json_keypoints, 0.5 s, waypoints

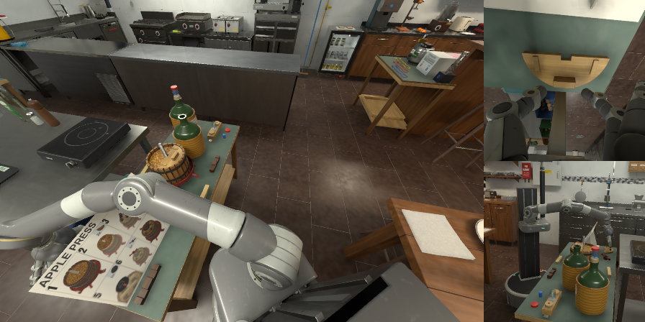R 471 690 74, 16 20 -97, -79 61 -1, 65, tips 0 -46 176, 30 125 157, 0 43 178, -30 124 157. Base. Camera 11 123 834, 59 -29 -75, -43 -90 0
{"arm": {"points": [451.2, 666.0, 190.3, 504.3, 664.2, 74.6, 436.8, 715.9, 74.1], "thumb": [0.0, -45.6, 175.5], "index": [30.3, 124.5, 157.2], "middle": [0.0, 42.8, 177.6], "ring": [-30.3, 124.5, 157.2]}, "base": [0.0, 0.0, 0.000]}

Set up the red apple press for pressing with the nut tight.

{"arm": {"points": [451.2, 667.2, 169.7, 503.6, 666.1, 54.0, 437.2, 716.9, 53.6], "thumb": [0.0, -43.9, 175.5], "index": [30.3, 124.5, 157.4], "middle": [0.0, 40.9, 177.7], "ring": [-30.3, 124.5, 157.4]}, "base": [0.3, 0.0, 0.000]}
